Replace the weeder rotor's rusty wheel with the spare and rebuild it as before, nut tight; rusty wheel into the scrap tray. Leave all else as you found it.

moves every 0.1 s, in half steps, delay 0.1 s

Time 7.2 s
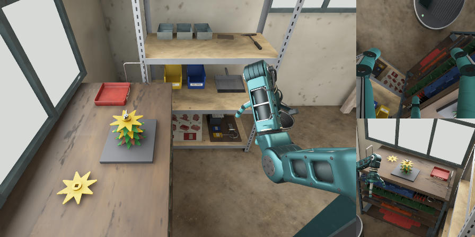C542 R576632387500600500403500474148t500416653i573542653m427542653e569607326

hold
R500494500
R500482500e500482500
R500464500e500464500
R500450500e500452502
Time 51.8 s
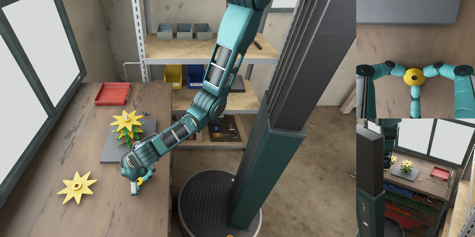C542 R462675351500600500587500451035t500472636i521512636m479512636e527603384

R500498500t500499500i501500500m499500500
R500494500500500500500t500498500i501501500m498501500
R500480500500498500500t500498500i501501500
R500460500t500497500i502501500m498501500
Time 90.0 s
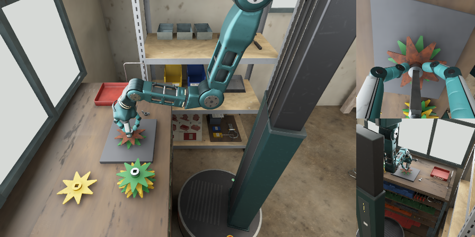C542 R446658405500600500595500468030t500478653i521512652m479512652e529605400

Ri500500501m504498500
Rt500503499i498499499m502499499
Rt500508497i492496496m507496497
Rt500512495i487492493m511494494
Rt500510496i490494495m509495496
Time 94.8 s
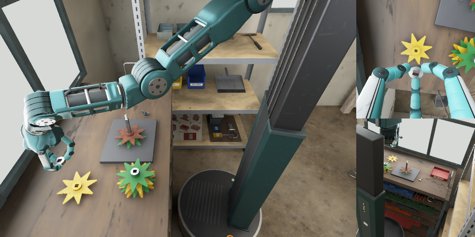C542 R406630345500600500594500466025t500480653i519511652m482510652e482570368

R500556500i491492496m507495496e500546500
R500556500i491492495m507495496e500546500
R500550500i491492496m507495497e500546500
R500542500i491492496m507495497e500546500
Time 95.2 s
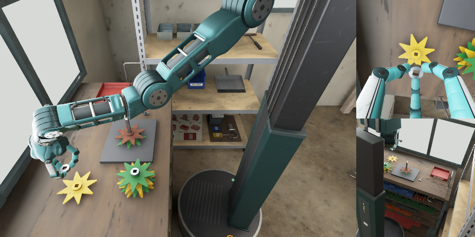C542 R406641345500600501594500466025t500480653i519511652m482510652e482580368

R500542500i491492496m507495497e500546500
R500544500i491492495e500546500
R500548500i491492495e500546500
R500546500i491492495e500546500
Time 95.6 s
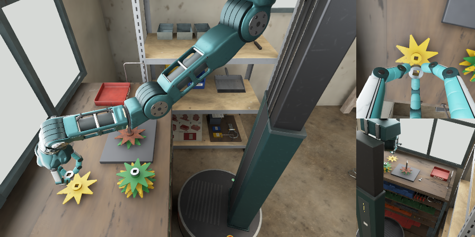C542 R406650345500600500594500466025t500480653i519511652m482510652e482589368

R500542500i492492495e500546500
R500534500i491492495e502548500
R502522500i491491495m508495496e502536500
Rt500510496i491491495m508495496
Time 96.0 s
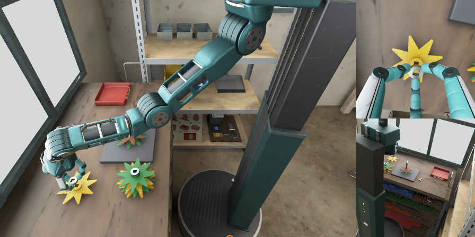C542 R406659345500600500594501466025t500480653i519511652m482510652e482599368

Ri491491495m509494496
Ri490491495m509494496
Ri490491495m509494496
Ri490491495m508495496
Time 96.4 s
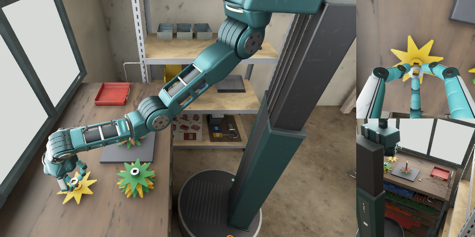C542 R407660345500600500594500466025t500480653i519511652m482510652e482601368

R500502500500498500500i490491495m508495496
R500508502500496500500i490491494m508495496
R500514502500496500500i490491494m508495496
R500520502500496500500i490491494m508495496
R500520500i491491495m508495496
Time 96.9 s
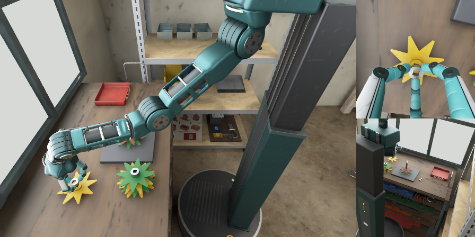C542 R406662345500600501595500468025t500480653i519511652m482510652e483601368

R500518500i491491495m508495496
R500512500i491491495m508495496
R500506500i491491495m508495496
Rt500510495i491491495m508495496
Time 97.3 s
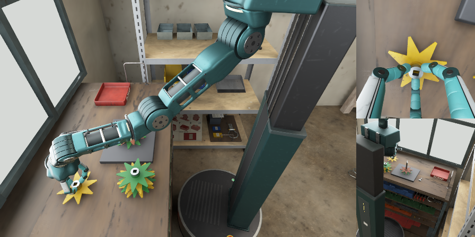C542 R406665345500600501595500469025t500480653i519511652m482510652e482601368

Ri491491495m508495496
Ri491491495
Rt500506498i494494497m505497498
Rt500501500i499499500m501499500
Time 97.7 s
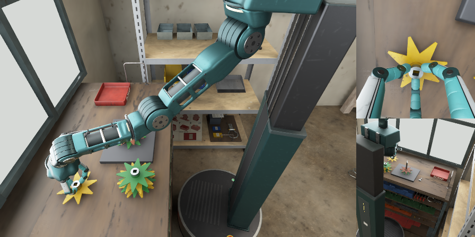C542 R406666345500600500595500469025t500480652i519511652m482510652e482601368

Rt500499500i501500500m499500500
R500498500t500499500i501501500m499501500
R500494500t500498500i502501500m498501500
R500482500t500498500m498501500
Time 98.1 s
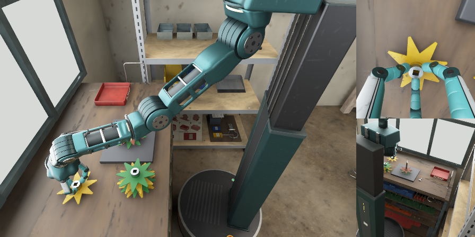C542 R406666345500600501595500469028t500478653i520512652m481511652e482601368

R503468505500502500500t500492500i506504500m494504500
R510452514498506502500
R523442531497512506500i504502500m495503500
R538440549496520509500
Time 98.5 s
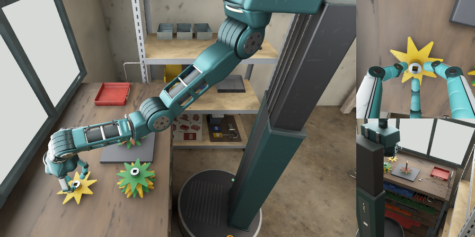C542 R407659346499600500595501468039t500472653i525514653m476514652e484604369

R552442564496526511500
R556444571494530513500
R558446573494530513500
R559450578496530513500
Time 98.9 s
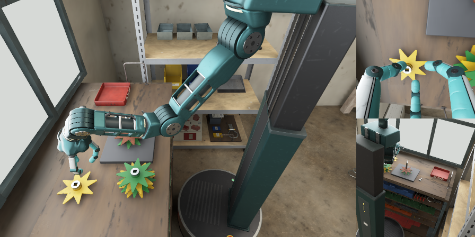C542 R416647358490599497587507452044t500470653i526515653m474515652e493616376

R559456578496528511500
R561464580496528511500
R564470583496528511500
R566478585496526511500
